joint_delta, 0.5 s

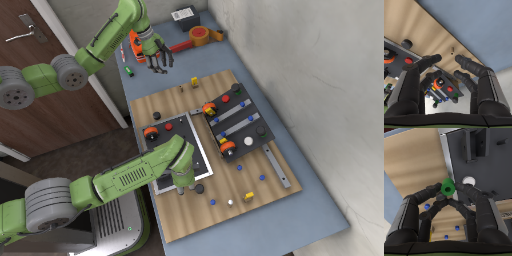R joints -3 -5 83 15 38 -115 -36, 546 -172 86, 0 0 -100, 22 98 0, 19, tips 18 -17 146, 18 18 146, -18 6 146, -18 -5 146. L joints 18 22 38 54 69 -136 -102, 626 298 168, 20 -24 -95, 78 63 0, 25, tips 18 20 147, 18 -20 147, -18 -20 147, -18 20 147. Torso joints 716. Base. Camera 545 -406 856, 11 48 -87, 93 -35 -8

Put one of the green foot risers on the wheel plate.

R449776258437473545421485t500517493i500476490m500478487r500523487 L500497503502502497502499t500500500i500500500m500500500r500500500 B500500500
